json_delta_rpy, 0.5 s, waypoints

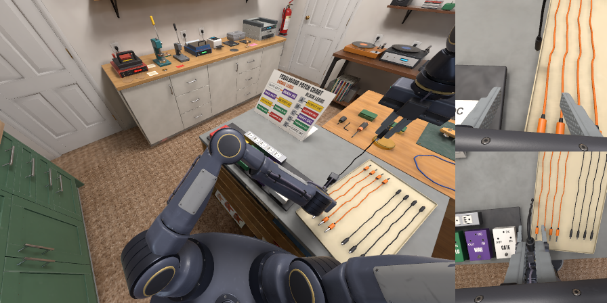R 397 -370 415, 10 -10 -99, -67 -74 0, 10. L 371 -340 86, 50 -50 -71, -71 -70 -1, 75. Base. Camera 49 7 688, 64 8 -77, 12 -99 0

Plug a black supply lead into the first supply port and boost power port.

{"right": {"position": {"x": 1.0, "y": -0.9, "z": -0.8}, "rotation": {"roll": -0.4, "pitch": -0.7, "yaw": 0.0}, "grip": 0.00}, "base": {"forward": 0.2, "left": 0.1, "turn_left": 0.0}}
